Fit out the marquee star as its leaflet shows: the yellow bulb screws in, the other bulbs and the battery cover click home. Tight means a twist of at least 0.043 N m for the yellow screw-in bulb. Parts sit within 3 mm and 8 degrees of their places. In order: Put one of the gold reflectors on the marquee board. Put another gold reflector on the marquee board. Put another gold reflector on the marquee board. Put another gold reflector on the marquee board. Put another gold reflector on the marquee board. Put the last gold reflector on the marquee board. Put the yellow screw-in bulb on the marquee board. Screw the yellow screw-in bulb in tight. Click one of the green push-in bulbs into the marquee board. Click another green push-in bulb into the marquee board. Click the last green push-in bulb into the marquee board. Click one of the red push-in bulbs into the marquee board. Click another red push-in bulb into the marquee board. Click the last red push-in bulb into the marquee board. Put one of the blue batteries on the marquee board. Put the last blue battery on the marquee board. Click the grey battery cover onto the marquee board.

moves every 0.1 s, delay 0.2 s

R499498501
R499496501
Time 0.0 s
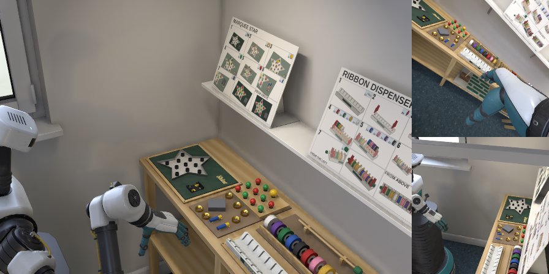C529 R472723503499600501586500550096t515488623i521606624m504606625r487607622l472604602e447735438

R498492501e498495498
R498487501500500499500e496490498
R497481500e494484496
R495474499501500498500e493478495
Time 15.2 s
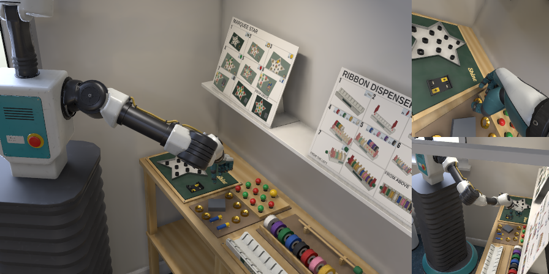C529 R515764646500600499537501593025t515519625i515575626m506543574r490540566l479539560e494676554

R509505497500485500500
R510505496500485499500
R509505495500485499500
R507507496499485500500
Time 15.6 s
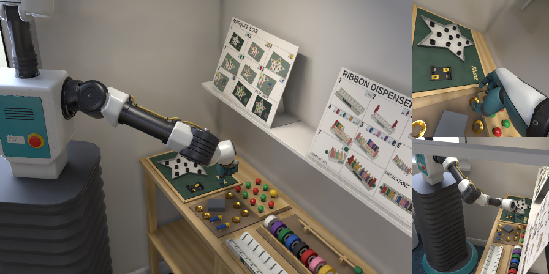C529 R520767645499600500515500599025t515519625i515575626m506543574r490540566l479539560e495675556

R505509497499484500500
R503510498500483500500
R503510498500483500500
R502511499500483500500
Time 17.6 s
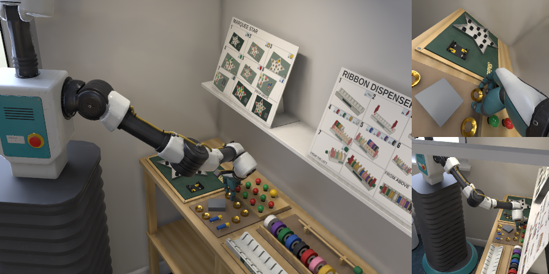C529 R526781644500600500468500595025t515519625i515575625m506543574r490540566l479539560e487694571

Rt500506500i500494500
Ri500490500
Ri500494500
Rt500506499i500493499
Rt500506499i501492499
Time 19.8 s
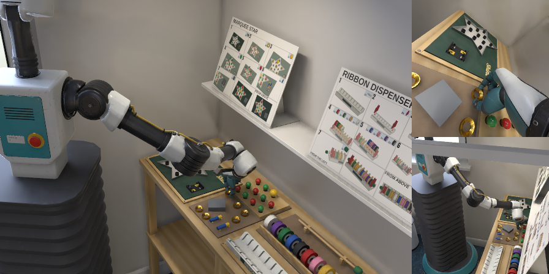C529 R525778644500600500468500595015t515526624i515569625m506543564r490541558l479541552e488692570

R456494549i501491498m500501499r500502499
R452497555
R452498557
R452498557
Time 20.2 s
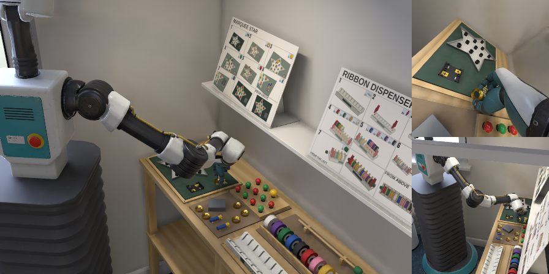C529 R513773659500600499468500595016t515526624i514569625m506545563r490542556l478542551e487695570

R452499555
R453498553
R458499547
R465498540
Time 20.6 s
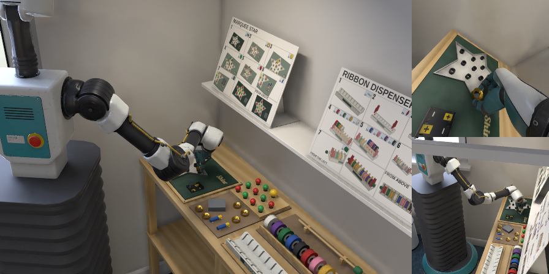C529 R494773681499600499468501595016t515526624i514569625m506545562r490543556l478542551e472709586

R473501530
R483504518
R491505509
hold
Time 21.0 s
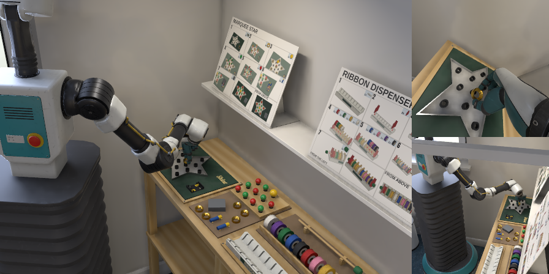C529 R481774696500600499468501595016t515526624i514569625m506545562r490543556l478542551e459714601

R498499500
hold
hold
hold
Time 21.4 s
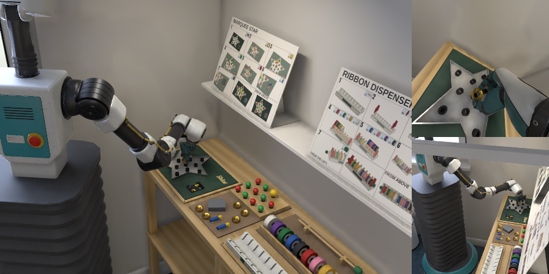C529 R480775698500600499468501595016t515526624i514569625m506545562r490543556l478542551e456714604

hold
hold
R500498498
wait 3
R499501499501501500500
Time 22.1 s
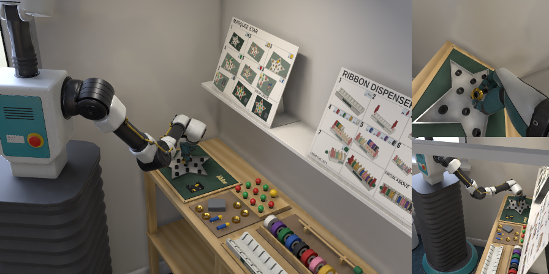C529 R480775697500600499468501595016t515526624i514569625m506545562r490543556l478542551e456714604

R499504499t500509498
R499506499
R499506499
R499505499
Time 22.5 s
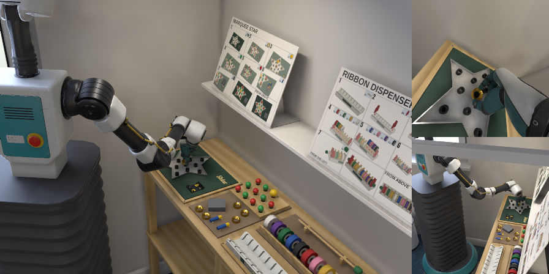C529 R480777697500600500469500595016t515526624i514569625m506545562r490543556l478542551e456714604

R499504499t499507499i501493499
R499501500t500502500i501498500
R499500499t500499500i500501500
Rt501497500i500503500
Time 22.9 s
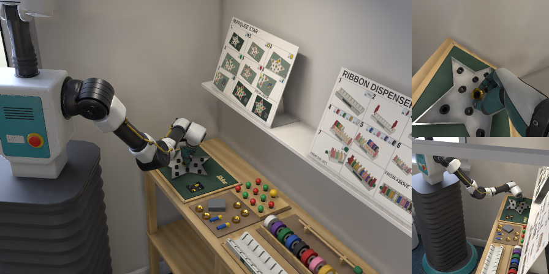C529 R480779697500600500469500595016t515526624i514569625m506545562r490543556l478542551e456714605

hold
Rt500498500i500502500
Rt500498500m500499504r500499502l500499501
Rm500499506r500498506l500498505
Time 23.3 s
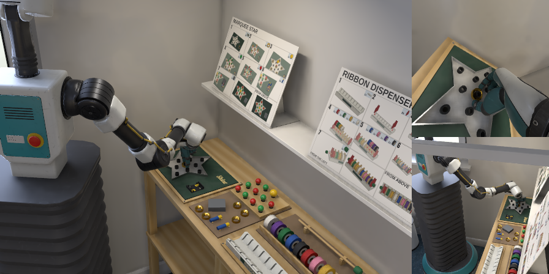C529 R480779697500600500469500595020t515523624i515572625m506545562r490543556l478542551e455714605

Rt500498500r500499505l500499504
Rm500500506r500499503l501499506
Rm500500502r500498504
Rm500500502l501499504
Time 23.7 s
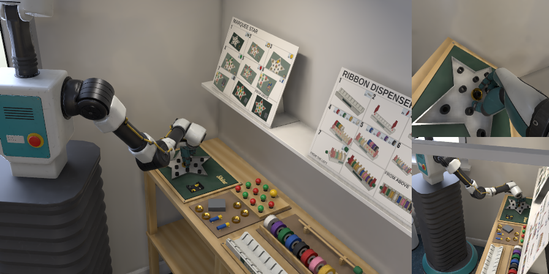C529 R480779697500600500469500595022t515522624i515573625m506544568r490541561l478540555e455714605

Rm500500502r500499503l500500502
Rr500500502
R499496499m500500502
R499492499m500500502r500501501
R499488499m500500502r500501501
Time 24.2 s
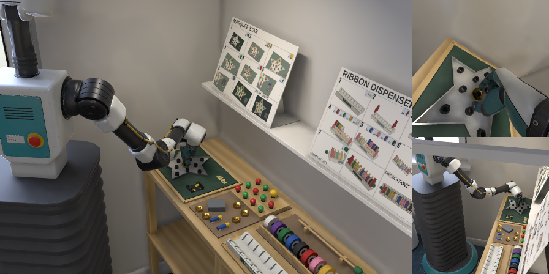C529 R480779697500600500469500595023t515521624i515573626m506544572r490539565l478539559e455714605

R499484500
R502480496t500498500i501502500m500500501
R507477488
R518481473500499500500i500501500
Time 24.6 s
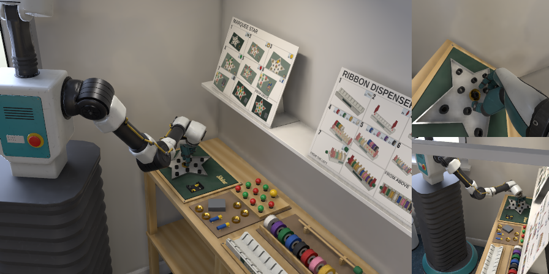C529 R480776697500600500469500595023t515521624i515573626m506543574r490540566l478539559e456714603

R531489457500498500500
R540496445500498500500
R543498441500498500500
R544498440500497500500
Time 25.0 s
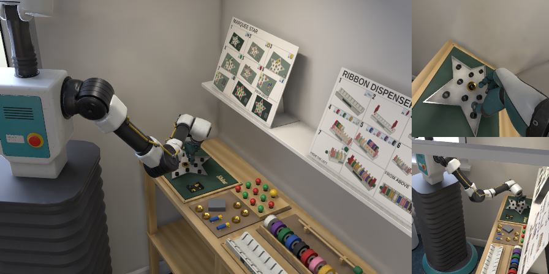C529 R487770688500600500468500595025t515519624i515575626m506543574r490540566l478539559e466713592

R543498441500497500500
R544498440499497500500
R543498440499497501500
R543498441
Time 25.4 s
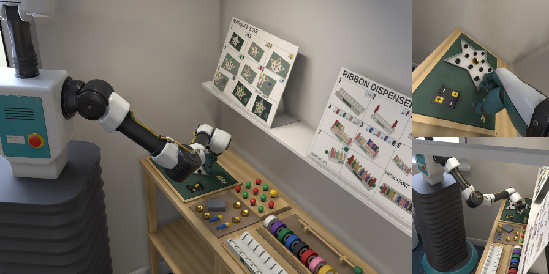C529 R505770664501600500464500593025t515519624i515575626m506543574r490540566l478539559e484699572

R543498442500498501500
R538500448500498500500
R532502456500498500500
R521507470
